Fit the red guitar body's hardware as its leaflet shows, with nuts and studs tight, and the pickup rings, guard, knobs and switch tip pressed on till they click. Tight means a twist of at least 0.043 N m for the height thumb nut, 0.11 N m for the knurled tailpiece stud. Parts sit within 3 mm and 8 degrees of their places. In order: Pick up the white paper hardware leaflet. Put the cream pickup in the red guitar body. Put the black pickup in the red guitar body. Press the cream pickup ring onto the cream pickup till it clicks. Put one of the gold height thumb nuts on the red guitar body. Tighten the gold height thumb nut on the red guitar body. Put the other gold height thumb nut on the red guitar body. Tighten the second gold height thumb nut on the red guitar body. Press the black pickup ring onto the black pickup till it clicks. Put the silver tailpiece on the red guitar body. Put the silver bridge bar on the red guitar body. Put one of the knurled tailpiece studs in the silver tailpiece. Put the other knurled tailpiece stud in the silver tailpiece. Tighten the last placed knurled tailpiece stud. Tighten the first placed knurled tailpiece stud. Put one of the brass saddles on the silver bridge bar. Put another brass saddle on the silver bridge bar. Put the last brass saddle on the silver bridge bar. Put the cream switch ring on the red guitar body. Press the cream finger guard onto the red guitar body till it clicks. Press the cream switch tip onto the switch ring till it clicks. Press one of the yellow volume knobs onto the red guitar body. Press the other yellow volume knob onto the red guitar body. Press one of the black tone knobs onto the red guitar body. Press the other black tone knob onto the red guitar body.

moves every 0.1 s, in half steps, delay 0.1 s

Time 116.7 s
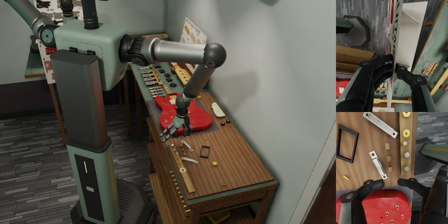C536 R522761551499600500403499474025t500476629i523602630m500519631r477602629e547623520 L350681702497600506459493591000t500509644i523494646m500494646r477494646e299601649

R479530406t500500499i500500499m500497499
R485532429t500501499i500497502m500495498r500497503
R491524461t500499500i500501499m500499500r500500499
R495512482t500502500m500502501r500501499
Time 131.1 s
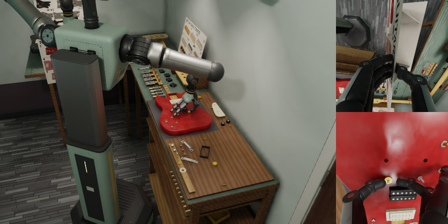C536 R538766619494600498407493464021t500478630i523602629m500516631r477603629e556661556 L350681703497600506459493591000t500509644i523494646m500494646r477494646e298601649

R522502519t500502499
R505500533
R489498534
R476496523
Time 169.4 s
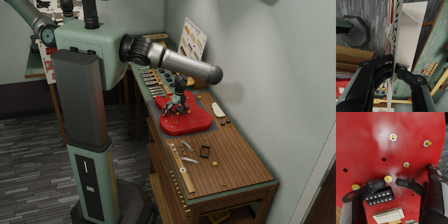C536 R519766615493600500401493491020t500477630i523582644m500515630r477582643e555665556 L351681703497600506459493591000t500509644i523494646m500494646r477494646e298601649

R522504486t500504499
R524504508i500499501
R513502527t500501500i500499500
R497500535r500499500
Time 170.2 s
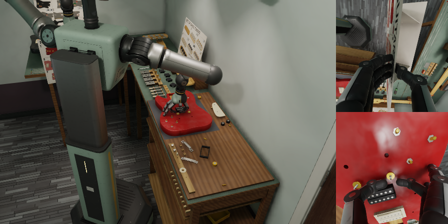C536 R520766619492600500401492491017t500481629i523582643m500516631r477582642e555666558 L351681703497600506459493591000t500509644i523494646m500494646r477494646e299601649

R500502460i500496502
R510504457t500502499
R510502486t500503499
R506502513500498500500
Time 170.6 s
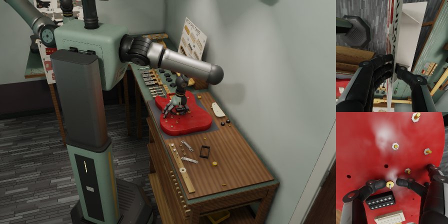C536 R521766612493600499401493492019t500480629i523582643m500516631r477582642e556663553 L350681702497600506459493591000t500509644i523494646m500494646r477494646e298601649

R501502521497472507500t500501500i500496502
R500500512495440515500e501504528
R501498502497448514500
Ri500505498m500501500r500504499 L499496496
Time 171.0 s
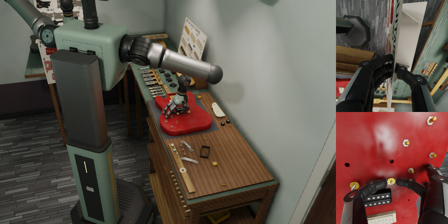C536 R521767616486599494407485465018t500481629i523579645m500516631r477582642e555664557 L351681703497600506459493591000t500509644i523494646m500494646r477494646e299601649

R498498494501496502500i500515492r500509495
Ri500516490r500511493
R499498498i500513491r500512492
Rt500502500i500512491m500499500r500512491
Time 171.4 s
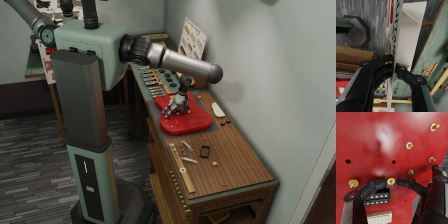C536 R521766615484599494409483461018t500481629i523592637m500516631r477592637e556664558 L350681702497600506459493591000t500509644i523494646m500494646r477494646e298601649

Rt500505500m500495500
Rt500505500r500505496
Rt500505500m500495500
Rt500499500m500499500
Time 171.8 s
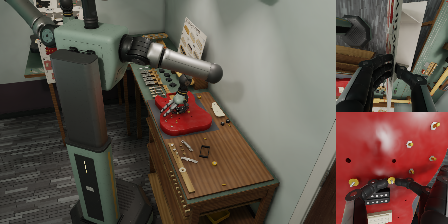C536 R521766616484599494409483461012t500484630i523602629m500513631r477603629e556664558 L351681702497600506459493591000t500509644i523494646m500494646r477494646e299601649

Rt500501498m500496497r500498502
Rt500504496i500496503m500492495r500494505
Rt500506496i500493506m500490494r500494505
Ri500491507r500494505
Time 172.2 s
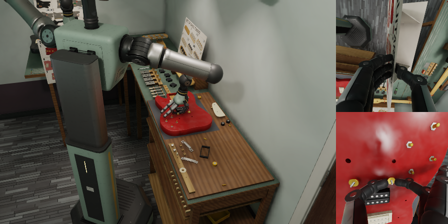C536 R521766615484599494409483461012t500483629i523599632m500513631r477599632e556664558 L351681702497600506459493591000t500509644i523494646m500494646r477494646e299601649

Rt500507496i500494505m500489494r500494505
R501500497500502500500t500506497i500496503m500490495r500494505
R501500497499522498500i500498501m500491495r500493505
R501498497499546498500
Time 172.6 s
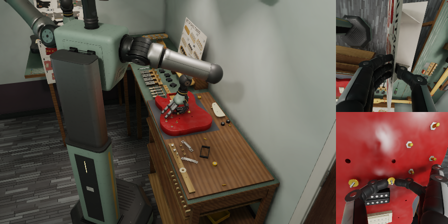C536 R521766615484599494409483462012t500483629i523591639m500513631r477594637e556664558 L351681702497600506459493591000t500509644i523494646m500494646r477494646e299601649

R501498497500552500500t500507497i500499501m500490495
R501500497500542500500t500507496i500496502m500489494r500498501
R499500496500524500500r500497501
Rr500497502
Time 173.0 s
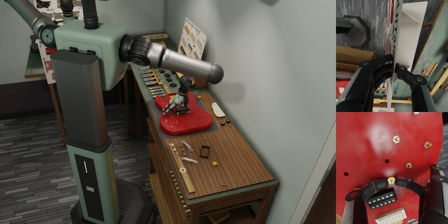C536 R521766616484599499401484495012t500484629i523587641m500513631r477588641e556663555 L351681702497600506459493591000t500509644i523494646m500494646r477494646e299601649

Ri500496502r500496502
Ri500496502r500496502
R499498496500502500500
R499498496500524500500i500496502r500497501
